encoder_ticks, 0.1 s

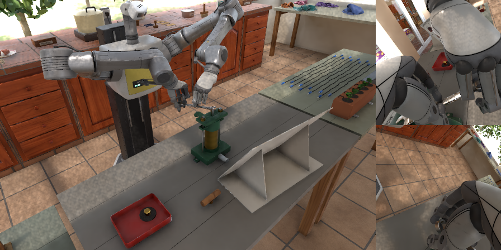R joints 106 64 -85 119 137 -51 -57, 512 -62 203, 16 8 -98, -47 89 0, 18, tips 16 34 134, 25 68 135, 7 68 136, -11 44 71. L joints 119 56 -106 119 105 -19 27, 575 -25 218, -8 -23 -97, -52 84 -15, 0, tips 18 -39 123, 19 -62 125, 7 -49 67, -11 -47 60. Torso joints 595. Base. Camera 1269 -652 765, -63 53 -57, 65 76 -3
3258,2781,1080,3400,3601,1467,1396,18,16,34,134,25,68,135,7,68,136,-11,44,71,3398,2685,839,3404,3244,1837,2356,0,18,-39,123,19,-62,125,7,-49,67,-11,-47,60,595,0,0,2048

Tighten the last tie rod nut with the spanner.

3258,2780,1079,3401,3601,1467,1397,18,16,33,134,25,68,136,7,67,135,-11,44,71,3399,2684,839,3404,3244,1837,2356,0,17,-46,120,21,-53,120,7,-48,68,-11,-47,60,595,0,0,2048
